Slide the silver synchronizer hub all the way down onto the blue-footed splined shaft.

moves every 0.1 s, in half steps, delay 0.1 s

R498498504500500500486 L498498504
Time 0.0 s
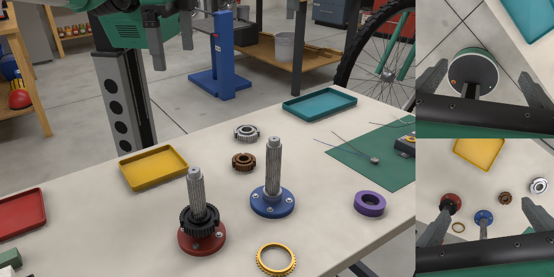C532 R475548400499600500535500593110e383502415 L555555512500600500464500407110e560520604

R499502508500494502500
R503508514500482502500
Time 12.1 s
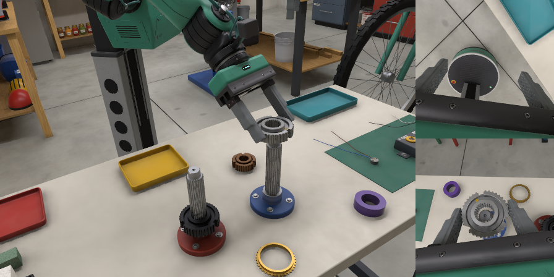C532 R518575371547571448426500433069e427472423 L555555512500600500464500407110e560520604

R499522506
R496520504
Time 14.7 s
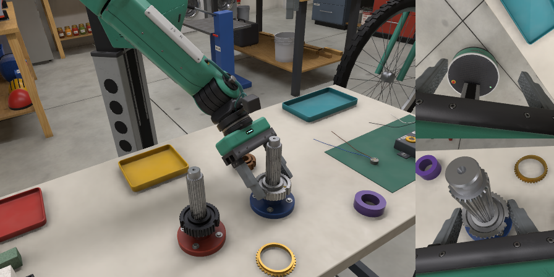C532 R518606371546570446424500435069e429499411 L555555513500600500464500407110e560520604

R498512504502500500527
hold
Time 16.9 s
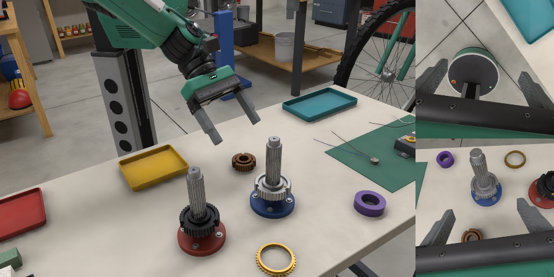C532 R503584389546571446424500435096e408482418 L555555512500600500464500407110e560520604

hold
hold
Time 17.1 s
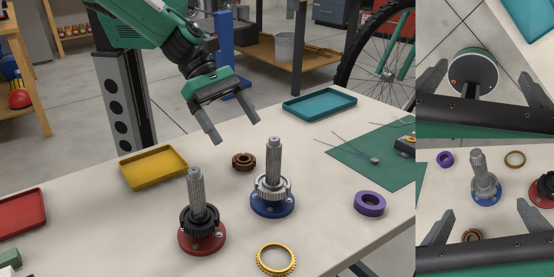C532 R503584389546571446424500435096e408482418 L555555512500600500464500407110e560520604

done
